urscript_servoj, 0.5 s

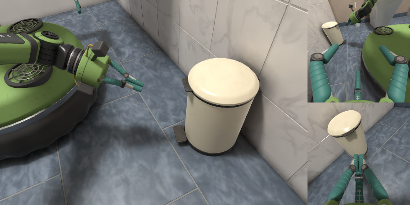R joints -25 43 -29 101 -52 -59 -82, 353 -400 252, 74 -49 -46, -44 -87 22, 2. L joints -7 22 -6 85 98 -90 97, 300 99 319, -12 -97 -22, -93 3 36, 102. Torso joints 289. Camera 247 -774 609, 24 63 -74, 90 -43 -7
servoj([-0.4349, 0.7434, -0.5120, 1.7700, -0.9071, -1.0250, -1.4383]) # right
rq_move(250) # right
servoj([-0.1269, 0.3869, -0.0990, 1.4766, 1.7168, -1.5728, 1.6855]) # left
rq_move(0) # left
set_torso([0.289])

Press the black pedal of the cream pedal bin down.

servoj([-0.1245, 0.7465, -0.6194, 1.4569, -0.6146, -0.8289, -1.7934]) # right
rq_move(254) # right
servoj([-0.1269, 0.3869, -0.0989, 1.4759, 1.7173, -1.5732, 1.6847]) # left
